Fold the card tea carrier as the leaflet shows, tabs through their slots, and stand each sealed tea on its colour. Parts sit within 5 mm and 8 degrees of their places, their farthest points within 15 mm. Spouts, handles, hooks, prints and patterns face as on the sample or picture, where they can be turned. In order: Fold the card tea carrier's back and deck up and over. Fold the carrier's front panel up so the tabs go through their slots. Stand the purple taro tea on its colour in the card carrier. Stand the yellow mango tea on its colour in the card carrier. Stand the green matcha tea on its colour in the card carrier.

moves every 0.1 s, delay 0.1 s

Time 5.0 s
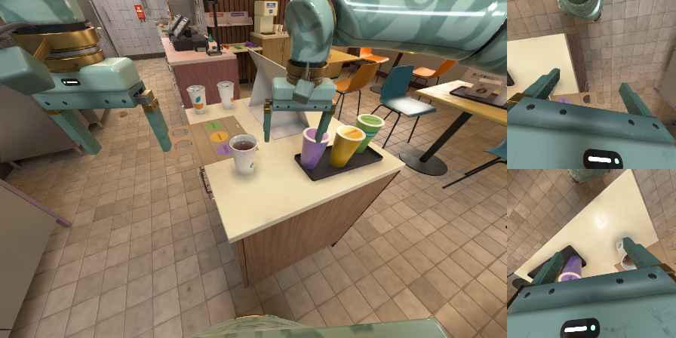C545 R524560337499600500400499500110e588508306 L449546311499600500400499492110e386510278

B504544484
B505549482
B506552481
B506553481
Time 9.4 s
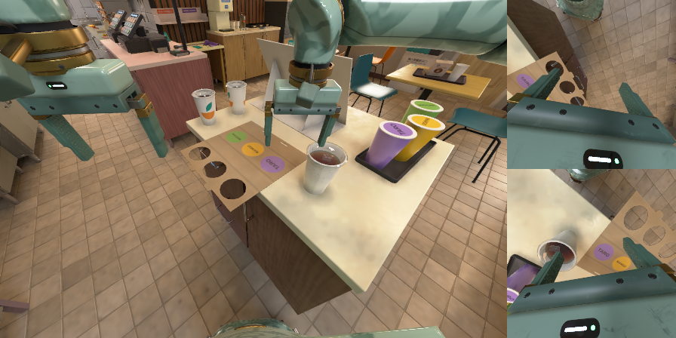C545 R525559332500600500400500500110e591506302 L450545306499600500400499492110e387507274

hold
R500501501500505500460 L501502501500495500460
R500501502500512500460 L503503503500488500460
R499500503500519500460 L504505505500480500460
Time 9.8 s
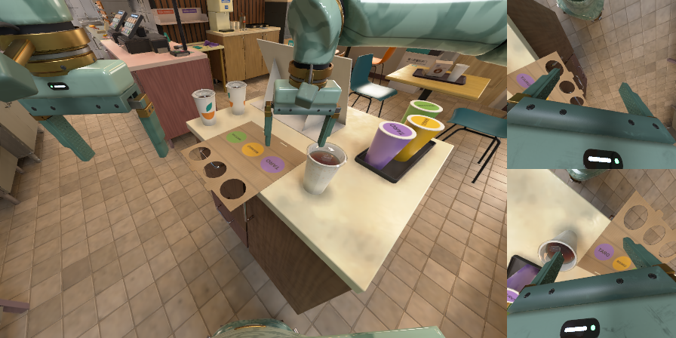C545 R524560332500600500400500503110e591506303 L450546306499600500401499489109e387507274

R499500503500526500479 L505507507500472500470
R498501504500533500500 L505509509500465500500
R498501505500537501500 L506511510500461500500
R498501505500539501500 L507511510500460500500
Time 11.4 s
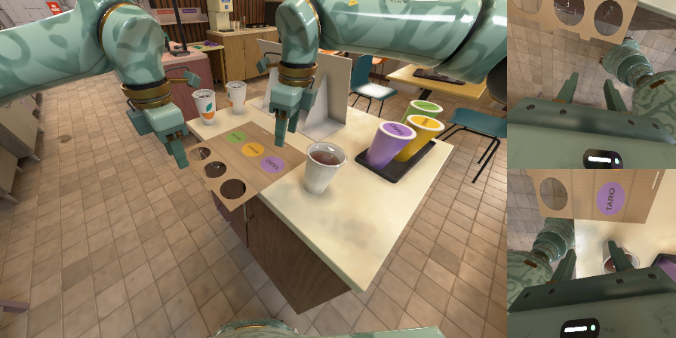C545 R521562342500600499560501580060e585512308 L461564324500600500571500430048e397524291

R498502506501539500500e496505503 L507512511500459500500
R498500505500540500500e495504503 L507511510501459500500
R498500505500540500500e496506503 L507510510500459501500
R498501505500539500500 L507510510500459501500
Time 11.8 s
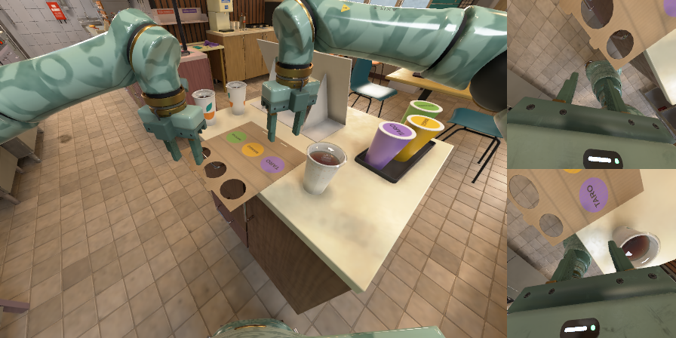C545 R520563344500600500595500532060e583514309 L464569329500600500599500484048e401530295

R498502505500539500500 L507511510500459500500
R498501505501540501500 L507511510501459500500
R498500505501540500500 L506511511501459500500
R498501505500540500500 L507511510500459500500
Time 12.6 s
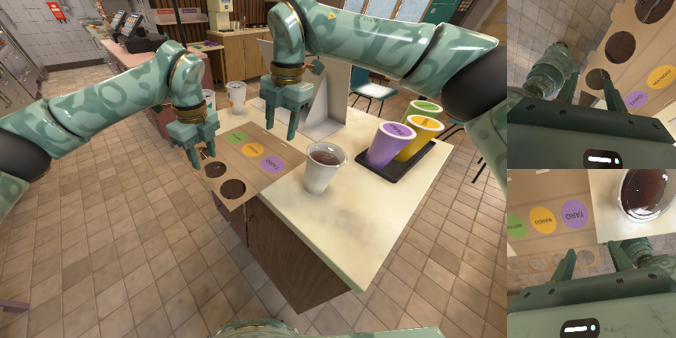C545 R518564349500600500565500424060e579519312 L470578338500600499547501588048e410541300

R499500503500530500500 L506511510501459501500e510506504
R499501503501522500500 L507511510501459500500e510507504
R499500502501515500500 L507510510500459500500e510506503
R500500500500507500500 L507512510500460500500e510506503
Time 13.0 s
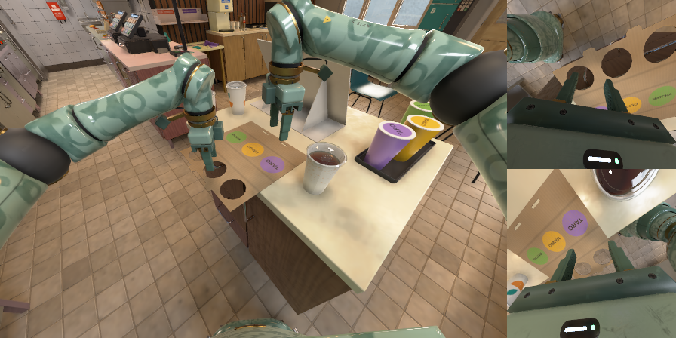C545 R517564351500600500525500403060e577521313 L473583343500600500487500599048e414543302

R500500499500502500500 L506515509500463500500e509508502
L504523506500474500500e506514500
L502529503501486500500
L501529500501494500500
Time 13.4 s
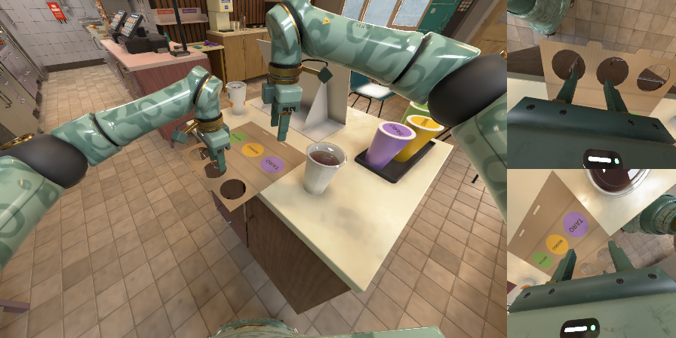C545 R517565352500600500518500402060e577522313 L475591347500600499439501580048e418547303

L500522500
L500511499
hold
hold
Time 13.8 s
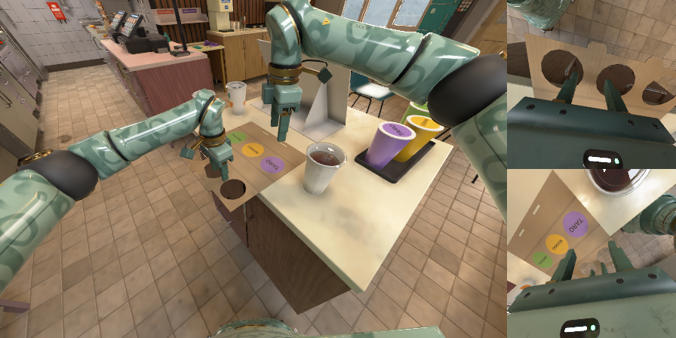C545 R517565352500600500518500402060e577522313 L476600347500600500435500576048e419554302

hold
hold
L502506501
L504512501
L505514501500501500500
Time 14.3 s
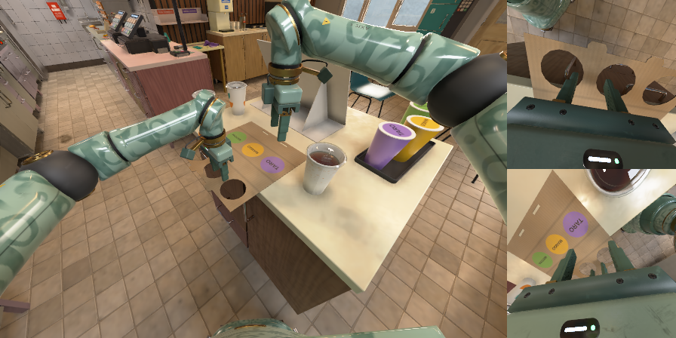C545 R517565352500600500519500402060e577522313 L476601348500600500435500576048e419554302

L503514501
L501513499
L500510499
hold
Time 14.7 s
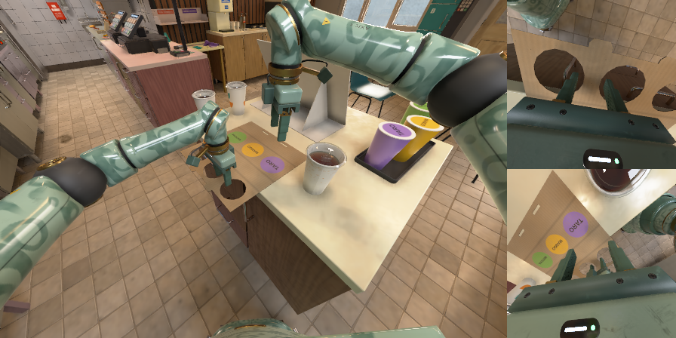C545 R517565352500600500519500402060e577522313 L477608348500600500436500577048e421558302

hold
L500500499
hold
L500500500500500500497
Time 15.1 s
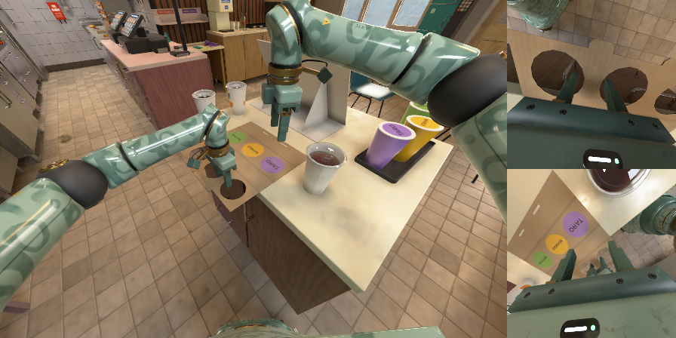C545 R517565352500600500519500402060e577522313 L477609348500600500436500577048e421559301

L500499500
hold
hold
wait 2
L500500499500500500497
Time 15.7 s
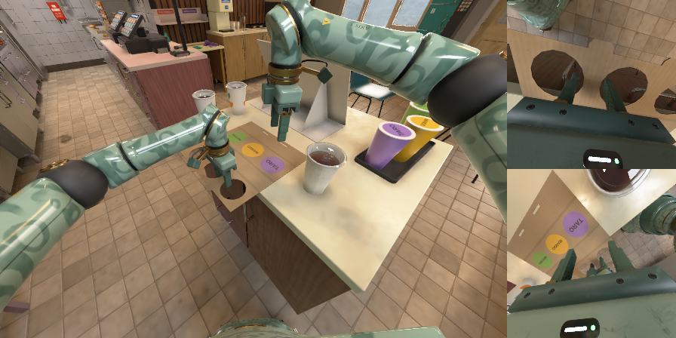C545 R517565352500600500519500402060e577522313 L477609348500600500436500577045e421559301

hold
L500499499500500500497
L500499500
L500499500500500500497
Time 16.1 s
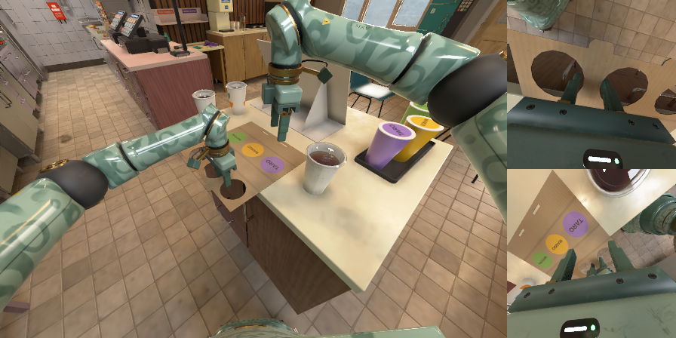C545 R517565352500600500519500402060e577522313 L477609348500600500436500577039e421559301

hold
L500500499500500500497
hold
L500499499500500500497
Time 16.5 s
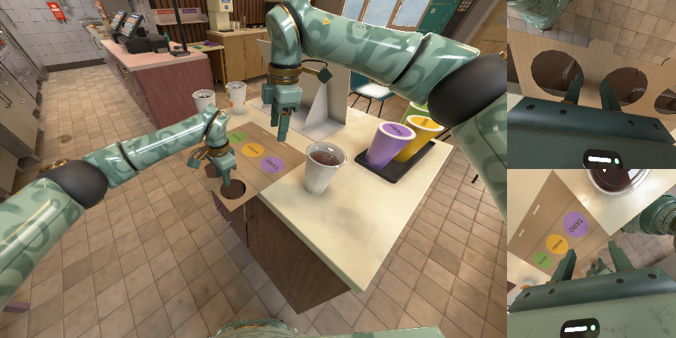C545 R517565352500600500519500402060e577522313 L477609348500600500436500577033e421559301

hold
L500499500500500500497
L500500500
hold
hold
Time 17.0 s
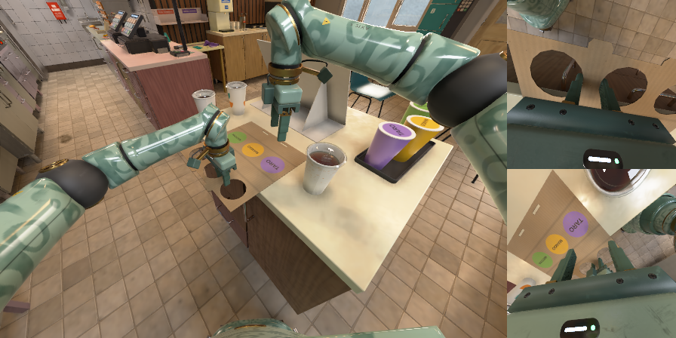C545 R517565352500600500519500402060e577522313 L477609348500600500436500577031e421559301

hold
L497499503500504500500
L494499508500508500500
R500499500 L491499511500510500500
L490500513500512500500
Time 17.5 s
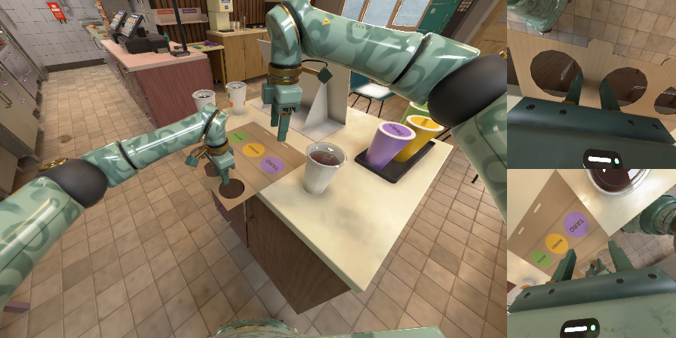C545 R517565352500600500519500402060e577522313 L476609350500600500440500580031e421558302

L490500515500513500500
L491499515501513500500
L492499516501512500500
L492499517500512500500
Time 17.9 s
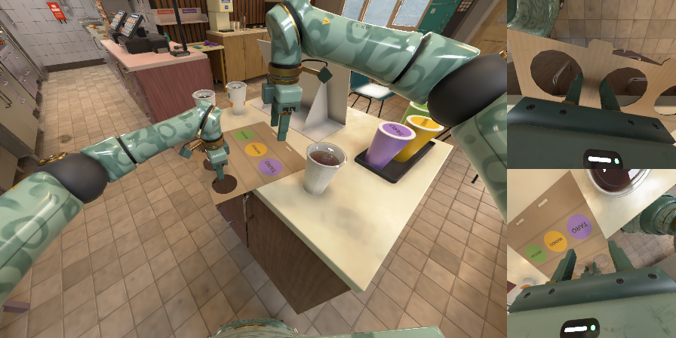C545 R517564352500600500519500402060e577522313 L472609356500600499457501590031e422555303

L492499517500512500500
L492500516501512500500
L494500515501511500500
L495499513501509500500
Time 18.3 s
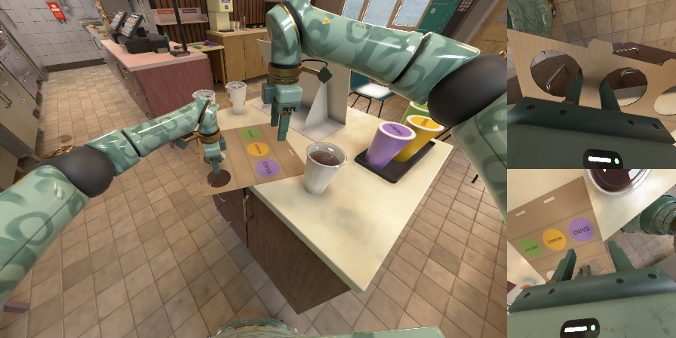C545 R517564352500600500519500402060e577522313 L468609363500600499474501597031e426553304

L497499508501505500500
hold
hold
hold
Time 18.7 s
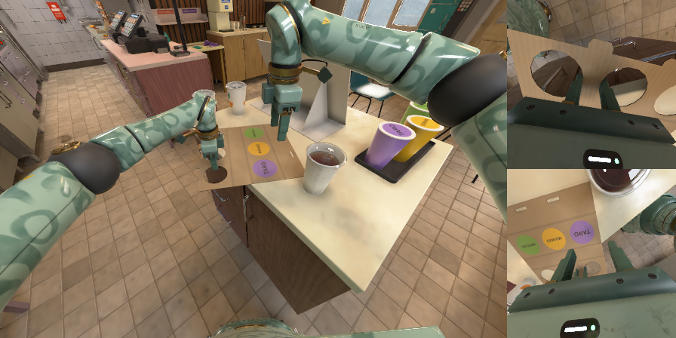C545 R517564352500600500519500402060e577522313 L467609367501600500482500598031e429552305

L494500496
L487500493
L483500491500499500500
L485499492
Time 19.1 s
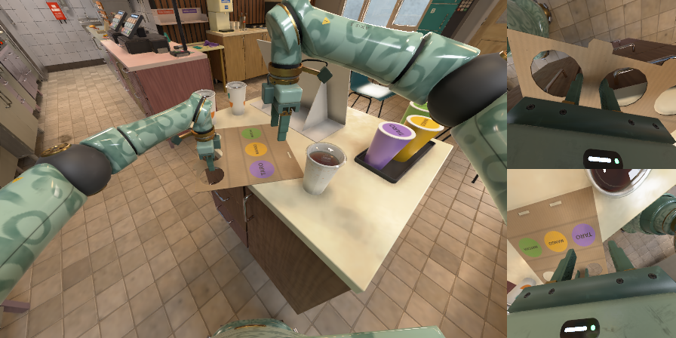C545 R517565352500600500519500402060e577522313 L463609365500600500482500598031e425552304

L491499495
hold
hold
hold
L500499500500500500517
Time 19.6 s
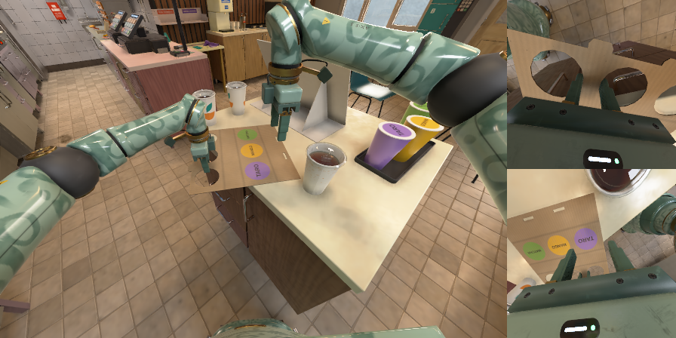C545 R517565352500600500519500402060e577522313 L460609364500600500481500598031e420552303

hold
hold
L500500499
hold
hold
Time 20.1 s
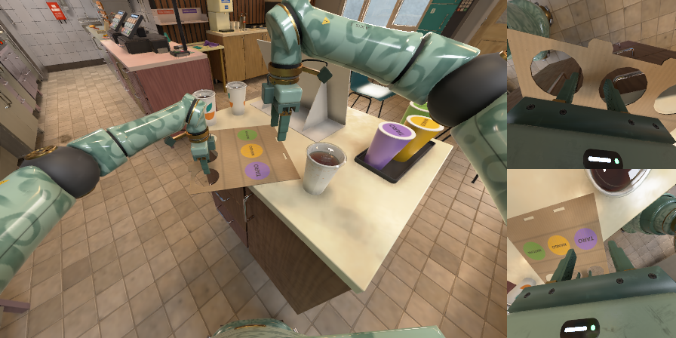C545 R517564352500600500519500402060e577522313 L460609364500600500481500598048e420552303

hold
R500501507 L500492500
R499505516 L500484500
R498516525500499500500 L499476499
R497526532 L495471498
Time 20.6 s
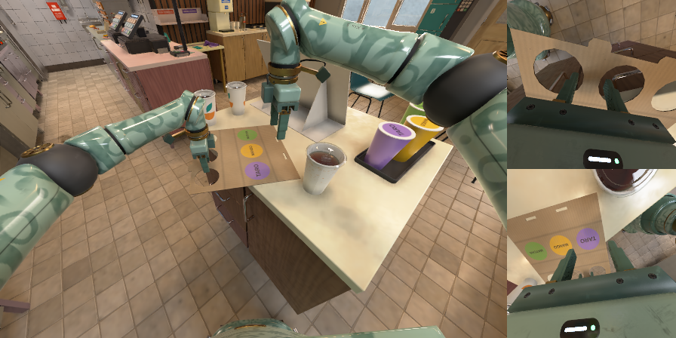C545 R517566355500600500519500402060e574522313 L460606364500600500482500598048e419551303

R497531536 L484467497
R497530535 L473465495
R497524527501499500500 L468467493
R498516518 L470471493
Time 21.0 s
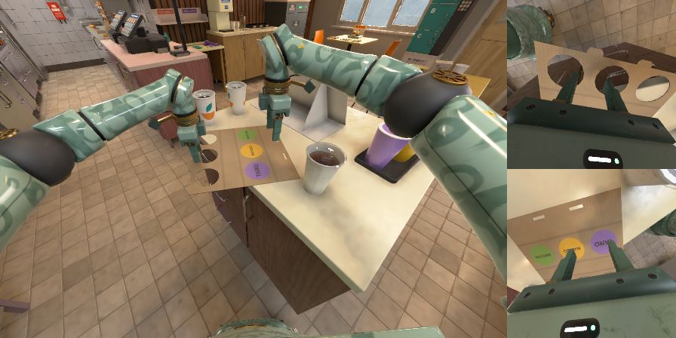C545 R516578370500600499519499402060e562529315 L454592363500600500481500598048e413543301

R500508510 L477478495
L485486496
L493493498
hold
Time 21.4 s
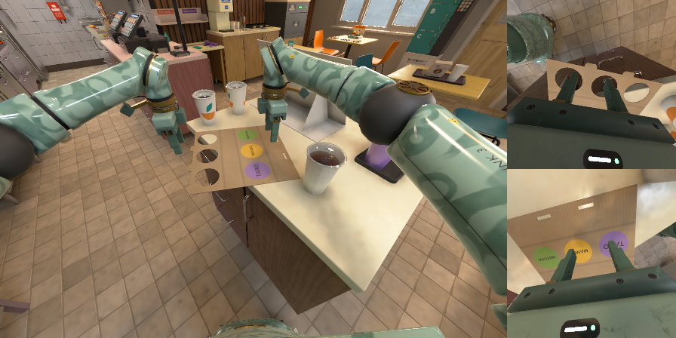C545 R515583375500600500520500402060e556531315 L443583361500600500482500598048e406537298

hold
L500500499
hold
hold
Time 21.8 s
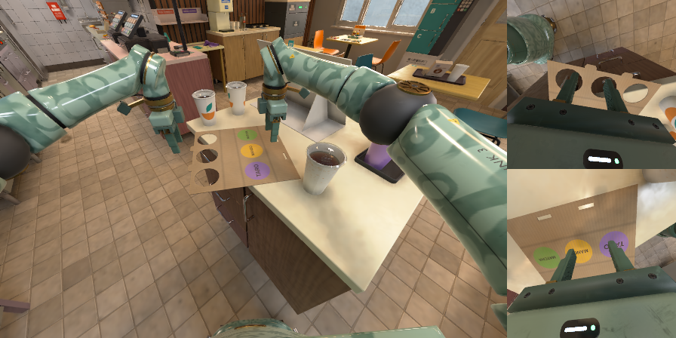C545 R515583375500600500520500402060e556531315 L443582360500600500481500598048e406537298

hold
R500499499
hold
R499498500
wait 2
R501500499
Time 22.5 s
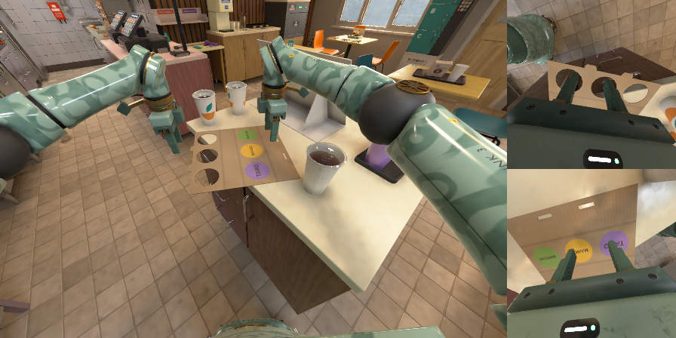C545 R515582375500600500520500402060e556531315 L443582360500600500481500598048e406537298

R501503499e502504501 L501502500e500504501
R500510500e502508503 L501509500e498508502
R500518500e504514505 L500518500e496514503
R500524501e506517505 L499524501e495518503
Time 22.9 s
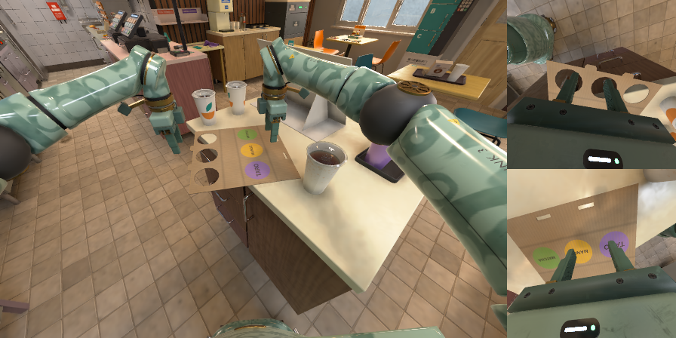C545 R515583375500600500520500402060e556531316 L443583360500600500481500598048e405537298

R500523500e506517505 L500523500e495517503
R500517499e506514505 L500518499e496515503
R500513499e506512505 L500514499e496513503
R500515499e506513505 L500514499e495514503
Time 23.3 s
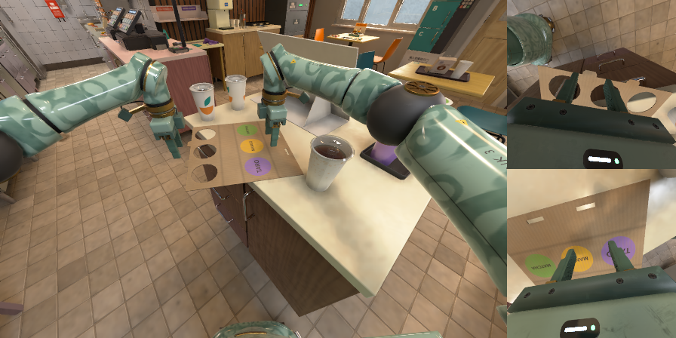C545 R515585372500600500520500402060e559531315 L443585358500600500482500598048e404537296

R501515499e507513505 L500515499e495514503
R500509499e507509505 L500509499e495511503
Re503503503 L501501498
R500499498
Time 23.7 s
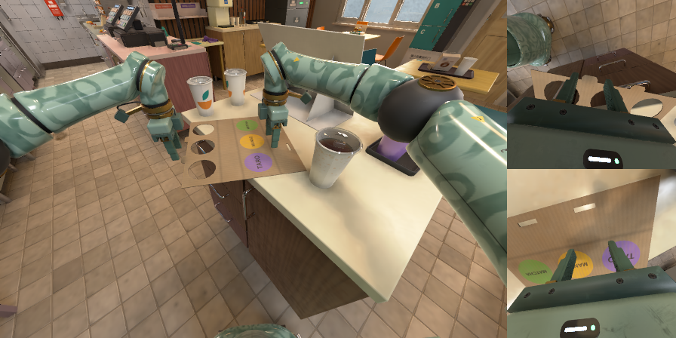C545 R515583369500600500520500402060e563528314 L443583354500600500481500598048e402535294

hold
hold
hold
R500500500
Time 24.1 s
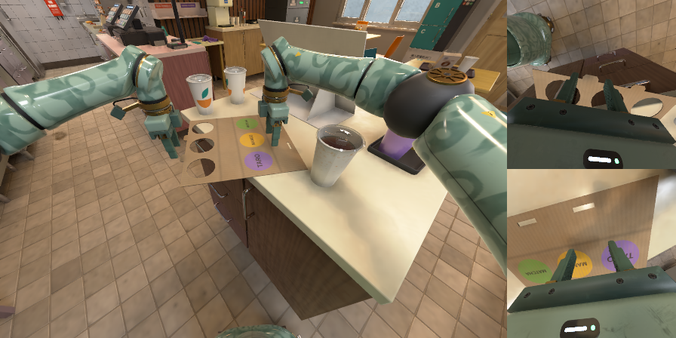C545 R515582368500600500520500402060e563527314 L443582354500600500481500598048e401534294

Re498490498
Re496483497
Re494480496
R500499500e491481496
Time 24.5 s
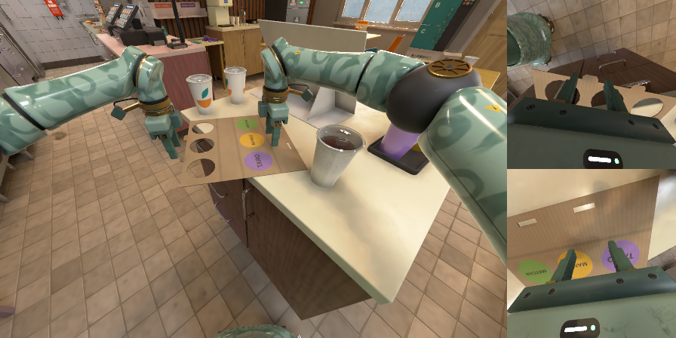C545 R516582368500600500520500402060e562523313 L443582354500600500481500598048e401534294

Re491482495
Re490483495
Re489484494 Le500500500
Re486484493
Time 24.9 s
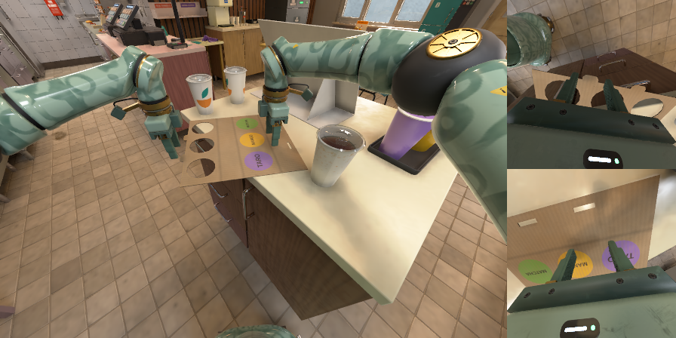C545 R516582368500600500520500402060e558515311 L443582354500600500481500598048e401534294

Re488488494
hold
R500499499
R500499500
